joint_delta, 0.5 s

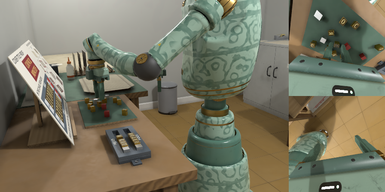R joints -28 53 6 112 74 -89 41, 250 -443 745, 0 1 -100, -1 -100 -1, 110. L joints 54 20 -50 88 97 -133 -45, 505 135 876, 0 0 -100, -63 78 0, 26. Torso joints 339. Base. Camera 270 1151 1181, 5 -95 -29, -100 -3 -5

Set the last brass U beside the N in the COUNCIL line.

L483495503488465526476500 B500500500
